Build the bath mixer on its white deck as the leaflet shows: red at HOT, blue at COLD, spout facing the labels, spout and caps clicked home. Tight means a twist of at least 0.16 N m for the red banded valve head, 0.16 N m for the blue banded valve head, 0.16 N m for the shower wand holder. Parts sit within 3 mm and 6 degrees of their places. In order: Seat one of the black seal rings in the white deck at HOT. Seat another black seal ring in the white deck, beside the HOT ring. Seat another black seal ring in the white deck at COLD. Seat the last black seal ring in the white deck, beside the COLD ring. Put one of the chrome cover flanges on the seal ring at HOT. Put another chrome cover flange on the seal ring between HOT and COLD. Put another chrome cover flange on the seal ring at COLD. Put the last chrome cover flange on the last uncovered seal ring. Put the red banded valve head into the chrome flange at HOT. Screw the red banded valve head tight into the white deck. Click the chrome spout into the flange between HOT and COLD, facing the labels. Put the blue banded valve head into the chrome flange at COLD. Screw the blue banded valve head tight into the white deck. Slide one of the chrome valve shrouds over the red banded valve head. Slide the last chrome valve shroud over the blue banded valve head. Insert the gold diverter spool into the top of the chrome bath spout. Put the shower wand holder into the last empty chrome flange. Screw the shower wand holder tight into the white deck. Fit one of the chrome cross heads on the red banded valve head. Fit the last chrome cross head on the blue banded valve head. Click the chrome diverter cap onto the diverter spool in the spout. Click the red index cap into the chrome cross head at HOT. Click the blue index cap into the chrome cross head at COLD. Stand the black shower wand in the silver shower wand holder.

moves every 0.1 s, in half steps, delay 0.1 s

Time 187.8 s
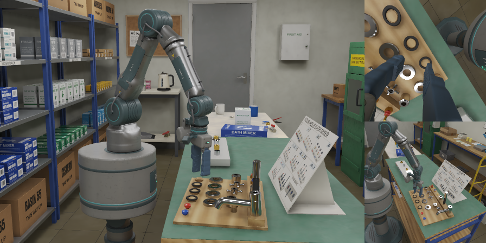C510 R514611616496600507449491586048e474470645

hold
R498498503
R499500506
hold
hold
hold
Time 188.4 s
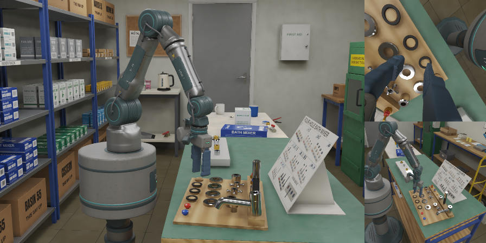C510 R514612617496600507449492586048e474470645

R491518520
R483540536
R482552538
R487552530498500499500
R493544517
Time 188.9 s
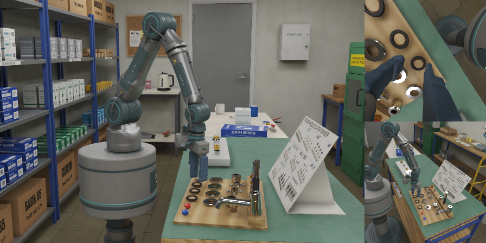C510 R511622623496600507449492586048e479473643

R496530507
R498514499
R500504496
R502500497
R500500500
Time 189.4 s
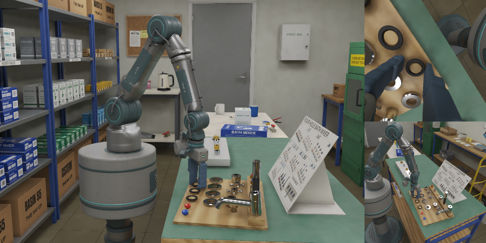C510 R512627623496600507449492586048e483476641

R499500502
hold
hold
hold
hold
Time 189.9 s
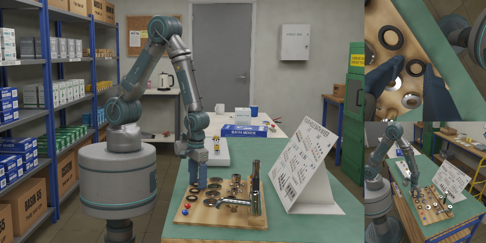C510 R512627623496600507449492586048e483476640

R500498500
hold
R500500500
R500500500500500500487
hold
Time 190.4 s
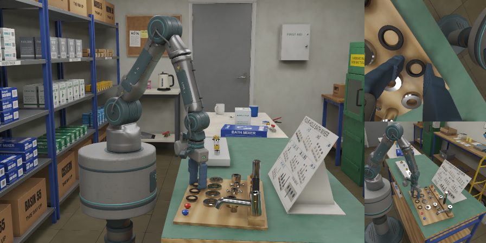C510 R512627623496600507449492586048e483476640

hold
hold
hold
R499498502
R499496502500500500493
R499494502
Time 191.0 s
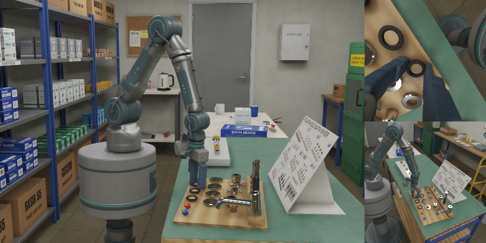C510 R512627623496600507449492586041e483476640

R497492501
R497490501
R497490501
hold
hold
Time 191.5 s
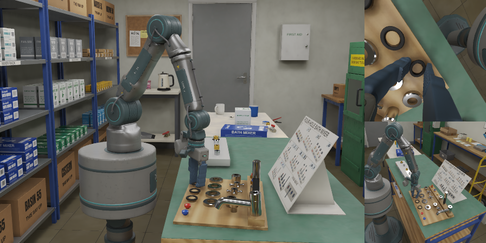C510 R512625623496600507449492586034e482475641

R499490502
R499482502
R499480502
R499484502
R499488502
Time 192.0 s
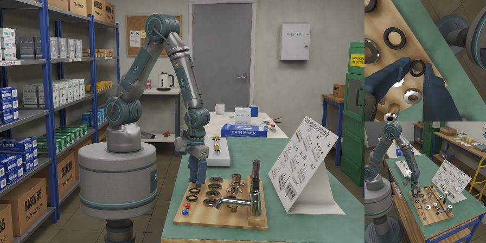C510 R512623623495600507449492586034e480473642

hold
hold
hold
R499486509
R504472521
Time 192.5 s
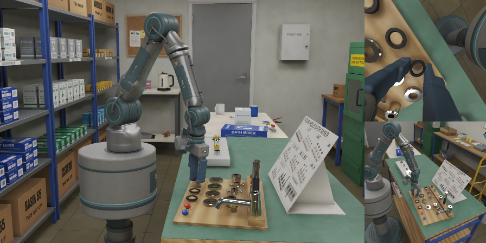C510 R512621623495600507449491586034e479473643

R509466545
R514470566502500501500
R520478584
R524482593
R524484600503500499500
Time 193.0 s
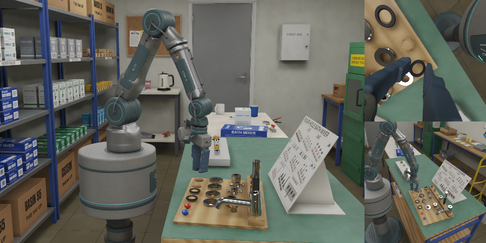C510 R516615640495600507449491586034e477468655

R522486604504500500500
R523488602
R523488602504500500500
R525486603
R526486601504500500500
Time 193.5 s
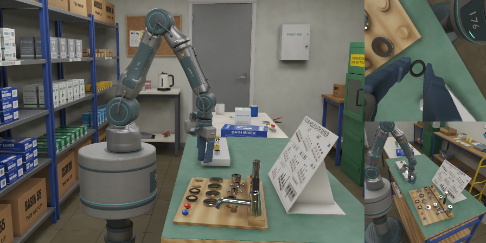C510 R522612667494599508449490586034e477467668

R524488600504500500500
R523488602506500501500
R525488603
R524488600
R524488600504500500500
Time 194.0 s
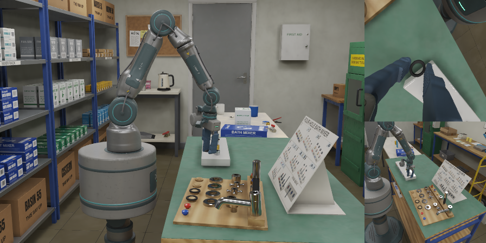C510 R529609693493599510449488585034e479468679

R526486601
R524486600504502500500
R524488600504502500500
R524488600506500501500
R525488600
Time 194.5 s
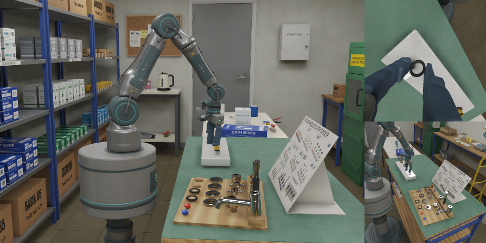C510 R535606719492599512450486585034e482471690

R524486600504500500500
R524486600504500500500
R523488599
R523488595504500500500
R523488588
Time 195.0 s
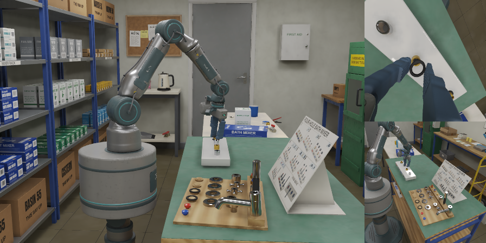C510 R542603745491599513450484585034e487476702

R519490578504500500500
R513492564
R511492548
R507492535503500499500
R506494522
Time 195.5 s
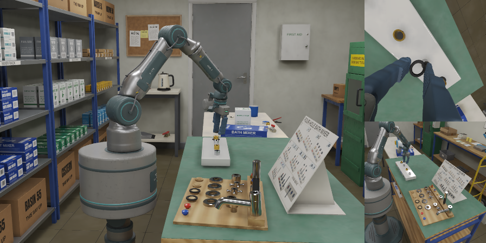C510 R546602761491598515450483585034e489480709

R501496510
hold
hold
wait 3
R499496495
hold
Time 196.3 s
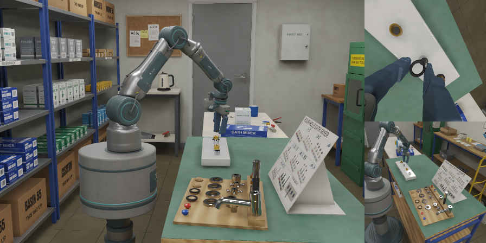C510 R546601762491598515450482585034e490481709

hold
R497498498
hold
hold
R494510506495500497500
R489526514488500493500
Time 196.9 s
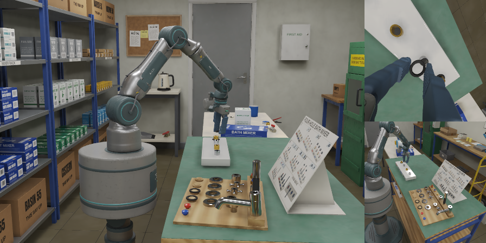C510 R546602762491599514450483585034e489481710

R483540525479500488500
R482544527479500485500
R483540520484500488500
R489530510491500492500
R496520502495500497500
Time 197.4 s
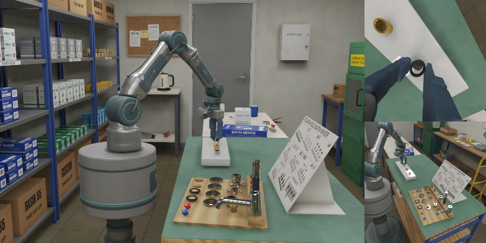C510 R543613767501600499449501586034e489486720

R498512499
R499508497
hold
R499504495
R501502494
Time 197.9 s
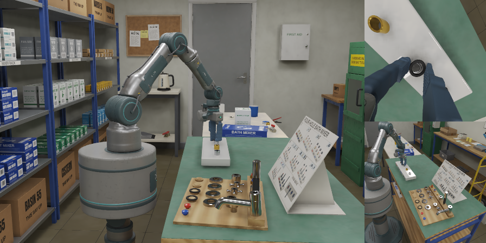C510 R543615768501600498449503586036e489487722

R502502492
R503502490500500500513
hold
hold
hold
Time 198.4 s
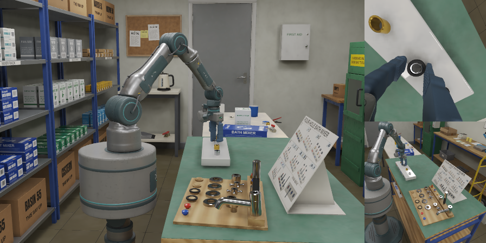C510 R543615767501600498449503586050e490488721

hold
hold
R499496495
hold
R499494495
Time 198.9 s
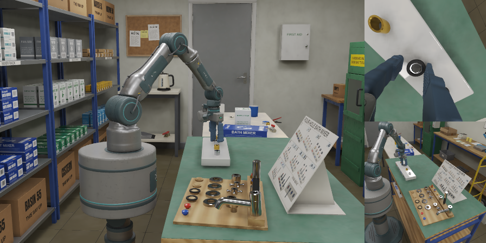C510 R543615767501600498449502586050e490487721

hold
hold
R498496496
R497496498
hold
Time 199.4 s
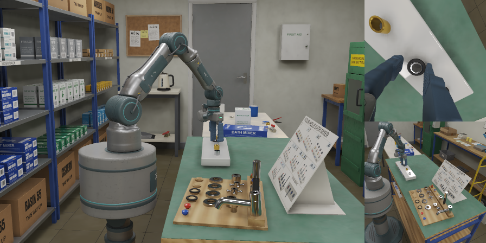C510 R543615767501600498449502586050e490487721

R496496502
R495496504
hold
hold
hold
R499484497503500502482
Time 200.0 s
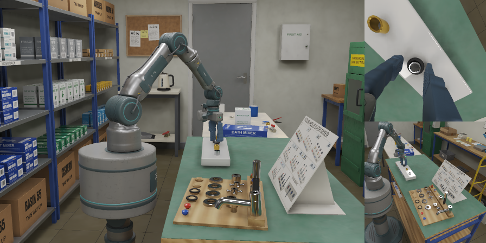C510 R543615768501600498449503586050e489487722

R500472496508500502500
R505474491513500505500
R506488490515500509500
R504502493512500507500
R499508497505500503500
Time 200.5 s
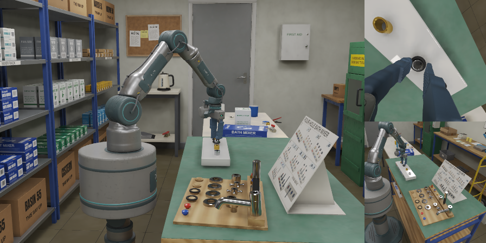C510 R544611766496600507449492586032e491485717

R496514500
R498518499
R499518497
R499514497
R497508498
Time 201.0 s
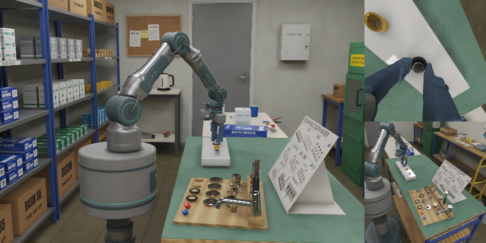C510 R544616767495600508449491586032e492488718

R497504498
hold
hold
hold
R498482499500500500512
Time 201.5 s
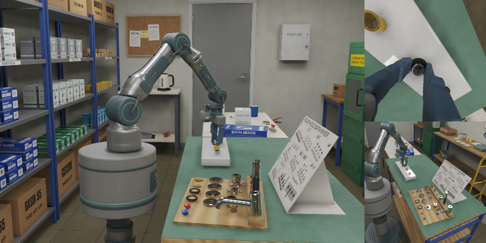C510 R544617766496600508449491586032e493488718

R497470501
R497466501
R496474500
R498484499
R498492499
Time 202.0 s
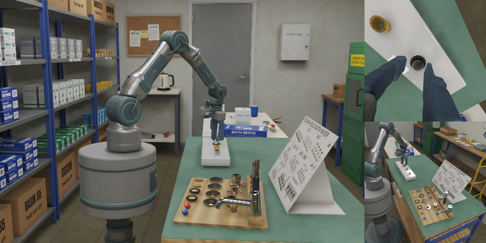C510 R544611767496600508449491586044e490485717

hold
hold
R495488488500504500500
R490478473500512500504
R484474440500524500500
R481478410500536500500
